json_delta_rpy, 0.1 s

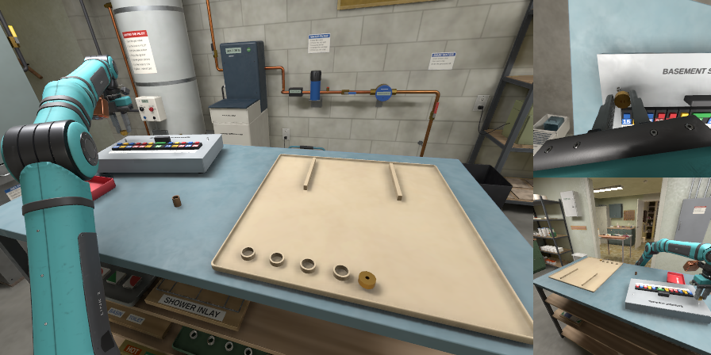R 550 768 997, 0 -1 -100, 71 -70 1, 27. Base. Camera 191 -280 1268, 66 57 -49, 63 -78 -6

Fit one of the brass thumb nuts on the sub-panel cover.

{"arm": {"position": {"x": -0.6, "y": -0.6, "z": -0.7}, "rotation": {"roll": 0.4, "pitch": -0.1, "yaw": 0.1}, "grip": 0.00}}
